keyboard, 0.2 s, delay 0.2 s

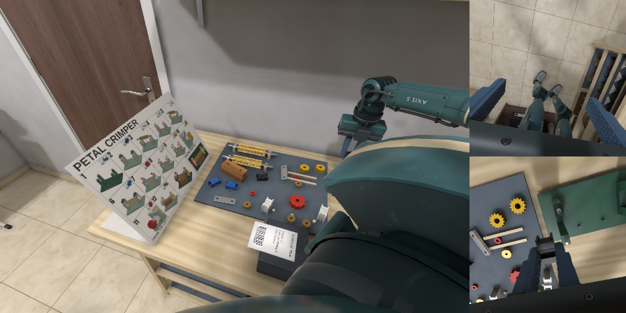R 359 429 509, -1 100 0, 94 1 -34, 21. L -466 288 -59, 0 100 0, 32 0 95, 110. Base. Head -42 41. Camera 586, 0 66 76, 100 0 0

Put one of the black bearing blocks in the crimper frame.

R> d4 f2 x21
